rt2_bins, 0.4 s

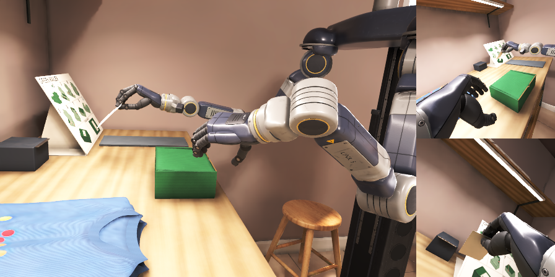R 749 -302 189, 86 -2 -50, 50 -2 86, 0, tips 14 45 122, 20 53 125, 3 54 125, -11 46 119, -28 51 110. L 533 160 163, -3 -58 -81, -79 51 -34, 54, tips 15 -12 125, 21 -82 126, 4 -81 126, -13 -81 122, -28 -83 109. Base. Camera 716 723 331, -26 -94 -23, -97 25 7

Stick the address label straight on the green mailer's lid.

0 124 129 131 128 127 128 255 128 128 128 127 127 128 128 128 128 128 128 128 128 128 128 124 129 130 128 127 128 113 128 128 128 128 128 128 128 128 128 128 128 128 128 128 128 85 132 119
